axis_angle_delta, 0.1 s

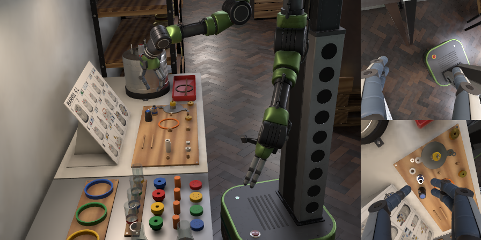R 514 -202 136, -5 3 -100, -81 58 6, 39, tips 0 -29 145, 12 28 146, -12 28 146. L 240 340 12, 21 -27 -94, -52 -84 12, 126, tips 0 75 145, 12 -74 147, -12 -74 147. Base. Camera 670 1498 868, -14 -87 -47, -98 19 -6

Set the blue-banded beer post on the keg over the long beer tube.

right position: 0.7 1.6 -4.6; rotation: 0.17 -0.03 0.98 3.8; thumb: 0.0 0.0 0.0; index: 0.0 0.0 0.0; middle: 0.0 0.0 0.0
left position: 0.0 0.0 0.0; rotation: -1.00 0.06 -0.03 0.1
base: 0.0 0.0 0.0
